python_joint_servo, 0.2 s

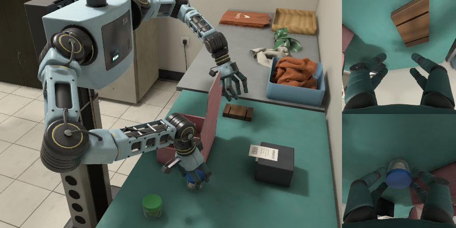R joints 50 59 -75 114 63 -63 -90, 433 -175 47, 17 23 -96, -82 58 0, 51, tips 19 -33 131, 19 34 131, -19 34 131, -19 -34 131. L joints 57 76 -77 121 56 -45 -61, 492 250 122, 52 -24 -82, 43 90 0, 50, tips 19 33 131, 19 -33 131, -19 -33 131, -19 33 131. Torso joints 737. Base. Camera 595 -898 767, -26 79 -55, 95 32 0
right.servo_j([0.870, 1.022, -1.311, 1.986, 1.101, -1.107, -1.567])
right.gripper.move(0.051)
right.move_thumb(0.019, -0.033, 0.131)
right.move_index(0.019, 0.034, 0.131)
right.move_middle(-0.019, 0.034, 0.131)
right.move_ring(-0.019, -0.034, 0.131)
left.servo_j([0.988, 1.330, -1.351, 2.109, 0.981, -0.785, -1.069])
left.gripper.move(0.050)
left.move_thumb(0.019, 0.033, 0.131)
left.move_index(0.019, -0.033, 0.131)
left.move_middle(-0.019, -0.033, 0.131)
left.move_ring(-0.019, 0.033, 0.131)
torso.move(0.737)
base.move(0.000, 0.000, 0.000)

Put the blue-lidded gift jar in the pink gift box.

right.servo_j([0.868, 1.021, -1.312, 1.984, 1.099, -1.105, -1.568])
right.gripper.move(0.042)
right.move_thumb(0.019, -0.032, 0.131)
right.move_index(0.019, 0.032, 0.131)
right.move_middle(-0.019, 0.032, 0.131)
right.move_ring(-0.019, -0.032, 0.131)
left.move_ring(-0.019, 0.033, 0.132)
